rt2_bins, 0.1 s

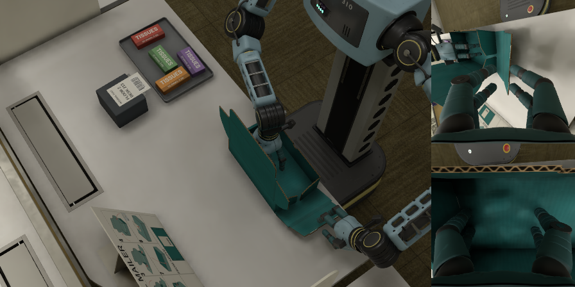R 377 82 765, 0 0 -100, 5 100 0, 102, tips 18 -60 131, 19 59 131, -19 59 132, -19 -60 131. L 398 379 859, -3 -67 -74, 4 74 -67, 22, tips 19 19 131, 19 -19 131, -19 -19 131, -19 19 131. Base. Camera 948 687 2316, -27 -41 -87, -82 57 -2

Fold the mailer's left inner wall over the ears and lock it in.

0 128 128 128 128 128 128 22 128 128 128 128 128 128 128 128 128 128 128 128 128 134 113 128 128 128 204 128 129 128 128 128 128 128 128 128 128 128 128 128 128 128
